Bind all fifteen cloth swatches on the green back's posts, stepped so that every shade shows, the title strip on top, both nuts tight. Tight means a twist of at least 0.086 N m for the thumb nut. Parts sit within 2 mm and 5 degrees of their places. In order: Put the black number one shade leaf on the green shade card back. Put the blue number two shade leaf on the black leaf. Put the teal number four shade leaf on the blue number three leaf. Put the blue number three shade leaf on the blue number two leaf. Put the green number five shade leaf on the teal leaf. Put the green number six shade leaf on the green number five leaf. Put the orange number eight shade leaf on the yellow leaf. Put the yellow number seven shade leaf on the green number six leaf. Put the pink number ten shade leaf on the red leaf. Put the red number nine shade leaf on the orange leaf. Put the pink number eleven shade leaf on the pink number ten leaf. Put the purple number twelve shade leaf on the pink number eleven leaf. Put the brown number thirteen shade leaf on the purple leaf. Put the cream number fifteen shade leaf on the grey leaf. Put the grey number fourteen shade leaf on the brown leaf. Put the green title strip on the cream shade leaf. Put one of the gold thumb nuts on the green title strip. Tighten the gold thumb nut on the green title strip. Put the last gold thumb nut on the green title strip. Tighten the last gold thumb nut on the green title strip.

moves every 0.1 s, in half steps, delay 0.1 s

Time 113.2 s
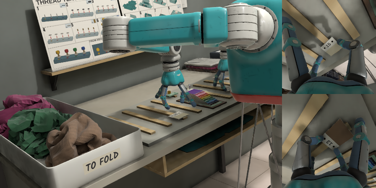C516 R579603609500600500424500435042t500473623i579500620m500528623r424500621e633535657 L516598551500600500577500563058t500535623i596500609m500464623r405500610e480522492

Ri498500501 L500508500
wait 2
L501498498
hold
R501498498
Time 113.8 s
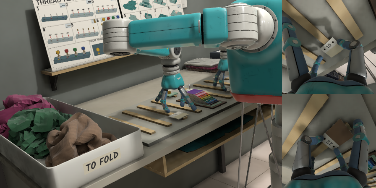C516 R579603609500600500424500435042t500473623i577500621m500528623r424500621e633535657 L516599551500600500577500563058t500535623i596500609m500464623r405500610e480523492

R501484498
R496466499
R472448493
R447444485
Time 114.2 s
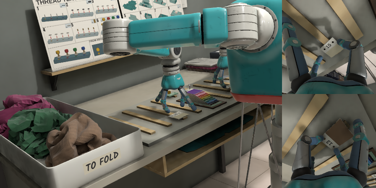C516 R577597609500600500424500435042t500473623i577500621m500528623r424500621e630532657 L516599551500600500577500563058t500535623i596500609m500464623r405500610e480523492

R424448481
R414458478498500499500
R411464478
R410470477
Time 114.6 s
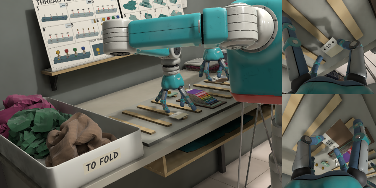C516 R559588605501600500424500435042t500473623i577500621m500528623r424500621e614529653 L516599551500600500577500563058t500535623i596500609m500464623r405500610e480523492

R408478476
R410486477502498501500
R414492478
R426498480
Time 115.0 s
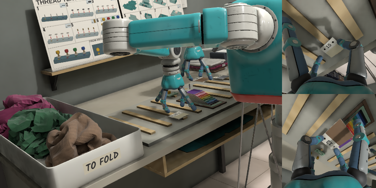C516 R539585600501600500424501435042t500473623i577500621m500528623r424500621e597528644 L516599551500600500577500563058t500535623i596500609m500464623r405500610e480523492

R451510488
R481520495
R498514499
hold
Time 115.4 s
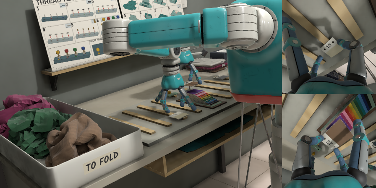C516 R532588598500600500424500435042t500473623i577500621m500528623r424500621e592530640 L516599551500600500577500563058t500535623i596500609m500464623r405500610e480523492

R501498498
hold
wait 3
R501500498
R501502498
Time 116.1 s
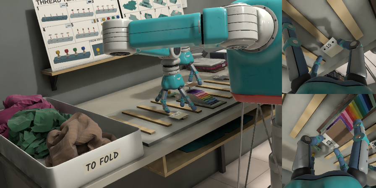C516 R532589598500600500424500435042t500473623i577500621m500528623r424500621e592531640 L516599551500600500577500563058t500535623i596500609m500464623r405500610e480523492

R501504498
R500506497
R498506496
R501504498
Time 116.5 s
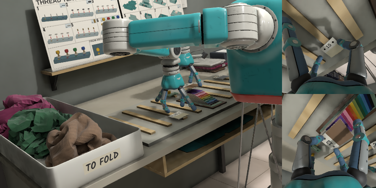C516 R532590598500600500424500435042t500473623i577500621m500528623r424500621e592532639 L516599551500600500577500563058t500535623i596500609m500464623r405500610e480523492

R503504503
R502504504
R499502502
R498500499
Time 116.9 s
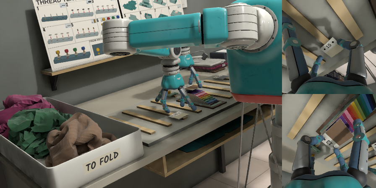C516 R532591598500600500424500435042t500473623i577500621m500528623r424500621e592532640 L516599551500600500577500563058t500535623i596500609m500464623r405500610e480523492

R503500497
R505502497
R503502497
R500500500
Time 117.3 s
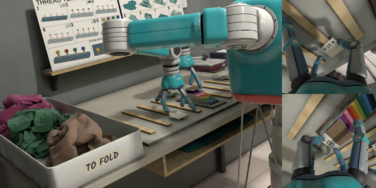C516 R532592598500600500424500435042t500473623i577500621m500528623r424500621e592533639 L516599551500600500577500563058t500535623i596500609m500464623r405500610e480523492

R500502500
R501506498
R501506498
R501504498
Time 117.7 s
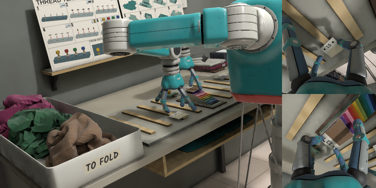C516 R532594598500600500424500435042t500473623i577500621m500528623r424500621e592534639 L516599551500600500577500563058t500535623i596500609m500464623r405500610e480523492

R501504498
R501504498
hold
hold
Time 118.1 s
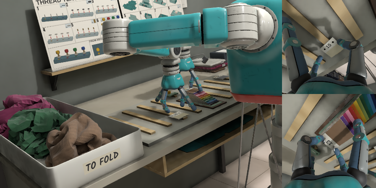C516 R532595598500600500424500435042t500473623i577500621m500528623r424500621e592534639 L516599551500600500577500563058t500535623i596500609m500464623r405500610e480523492

hold
Rt500512495m500482493r499500500 L499508502
Rt500505498i508500496m500491497r491500496 L496520502
Rt500496500i512500493m500502500r487500493 L497520500
Rt500492500i516500489m500507500r485500491 L500514500
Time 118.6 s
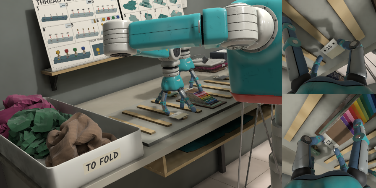C516 R532595598500600500424500435042t500473623i581500620m500528623r420500620e592534639 L515602551500600500577500564058t500535623i596500609m500464623r405500610e480525492

R501488498t500491500i513500490m500509500r488500492 L501506498
R503478500t500495500i508500494r491500493e497480503 L501502498
R500466500i505500496m500503500e499474504
R505460504
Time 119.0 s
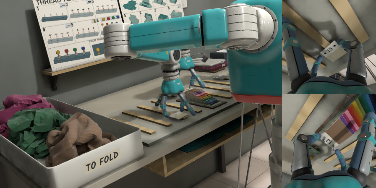C516 R532592598500600500424500435057t500464623i595500610m500535623r406500611e592531640 L515604551500600500577500563058t500535623i596500609m500464623r405500610e480527492

R523458529r498500498
R542466559499502502500
R556484580
R561502589r498500498
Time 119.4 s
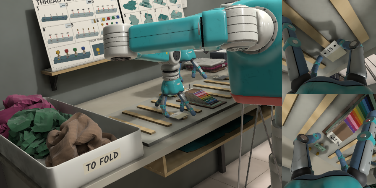C516 R538585607499600500424499435057t500465623i597500608m500535623r405500610e602528647 L515604551500600500577500563058t500535623i596500609m500464623r405500610e480526492

R563508594
R564510595
R564512592
R564512592501500498500
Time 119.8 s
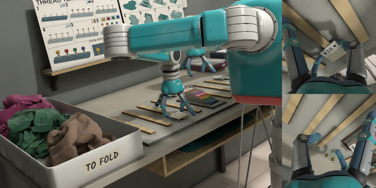C516 R551587628499600500424499435057t500465623i597500608m500535623r406500610e622528655 L515604551500600500577500563058t500535623i596500609m500464623r405500610e480526492

R561510592e578490515
R563510594e572486510
R564512592
R562514591
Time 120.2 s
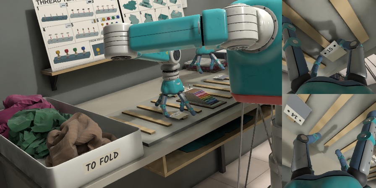C516 R565590649500600500424500435057t500465623i597500608m500535623r406500610e639525658 L515604551500600500577500563058t500535623i596500609m500464623r405500610e480526492

R559512588500502500500
R554514579
R536520553
R520526527
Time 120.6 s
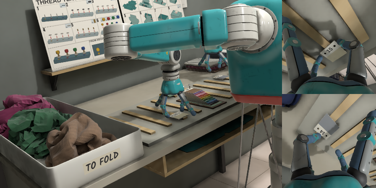C516 R577594667500600500423500436057t500465623i597500608m500535623r406500610e648526658 L515604551500600500577500563058t500535623i596500609m500464623r405500610e480526492

R508520509
R502508501
hold
R501498498
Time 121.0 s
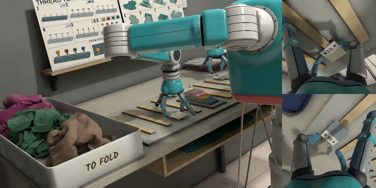C516 R578598669500600500423500436057t500465623i597500608m500535623r406500610e649527658 L515604551500600500577500563058t500535623i596500609m500464623r405500610e480526492

R501498498
hold
R501498498 Lt500495500m500504500
R503508497 L501498498t500488500m500512500
R503520497 Lt500495499m500506499r499500499
R503520497 L501500498t500497500m500503500
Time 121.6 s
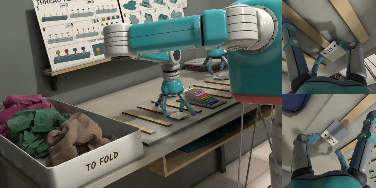C516 R579600669500600500423500436057t500465623i597500608m500535623r406500610e648528658 L515604551500600500577500563046t500529624i596500609m500469624r405500610e480526492

R501514498 Lt500497499m500504499
R500506500 Lt500491498i499500501m500511497r500500499
R500502500 Lt500486495i496500504m500519493r503500502
Lt500486494i493500505m500521492r505500504
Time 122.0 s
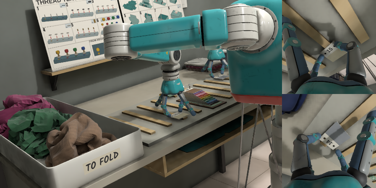C516 R579603669500600500423500436057t500465623i597500608m500535623r406500610e648529658 L515604551500600500577500563042t500526623i596500609m500471623r407500611e480526492

Li494500505r505500504
Li495500504r503500502
Li494500504r502500502
hold
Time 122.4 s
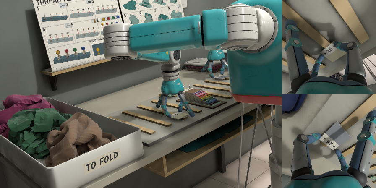C516 R579603669500600500423500436057t500465623i597500608m500535623r406500610e648529658 L515604551500600500577500564042t500526623i589500614m500471623r414500617e480526492

hold
R501498498t500508500m500492500r498500498 Li495500503
R503500500t500511500m500488500 Li494500503r502500501
Rt500502500m500498500
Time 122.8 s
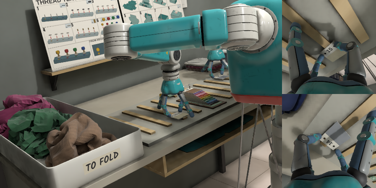C516 R579603669500600500423500436046t500471623i597500608m500530623r406500610e648529658 L515604551500600500577500563042t500526623i582500619m500471623r415500617e480526492

Rt500505499i499500501m500491498r499500499
R501500498t500511496i496500503m500484494r502500501 Li496500502r503500502
Rt500515495i493500505m500479492r504500503
Rr505500504
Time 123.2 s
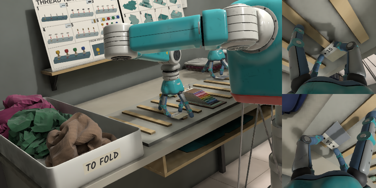C516 R579603669500600500423500436042t500472623i593500611m500527623r410500614e648529658 L515604551500600500577500563042t500526623i577500621m500471623r418500619e480526492

Ri495500504r504500503
Ri494500504r502500502 Lr499500499
Rr502500501
R500498500i494500504
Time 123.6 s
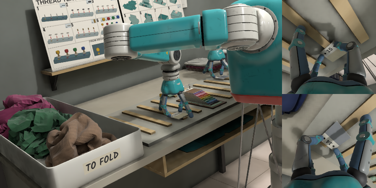C516 R579603669500600500423500436042t500472623i586500616m500527623r415500617e648529658 L515604551500600500577500563042t500526623i576500622m500471623r419500620e480526492

R500480497i494500503r501500501 Li499500500r502500501
R493460489i494500503r504500502
R475450461i494500503e483478502
R457454433i496500502r502500501e465486502
